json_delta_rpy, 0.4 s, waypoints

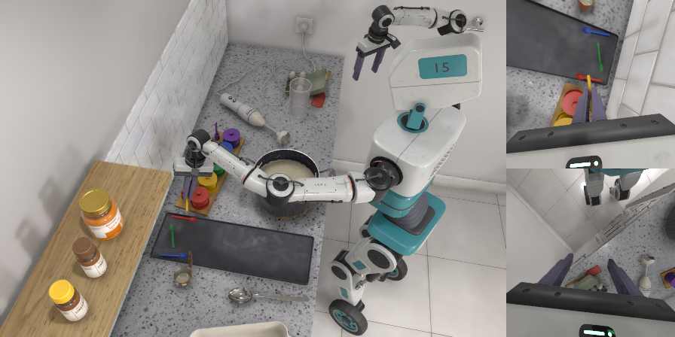R 372 -215 1194, 7 -2 -100, 32 95 0, 85. L 567 593 1030, 9 26 -96, 60 76 27, 6. Base. Camera -235 1132 2320, 42 -47 -77, -75 -66 -1

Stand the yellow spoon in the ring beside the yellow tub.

{"right": {"position": {"x": 0.1, "y": 0.4, "z": 0.0}}, "left": {"position": {"x": 43.2, "y": -47.2, "z": 26.5}, "rotation": {"roll": -13.9, "pitch": -14.8, "yaw": 16.9}, "grip": 0.00}, "base": {"forward": -0.1, "left": 0.0, "turn_left": 0.0}}
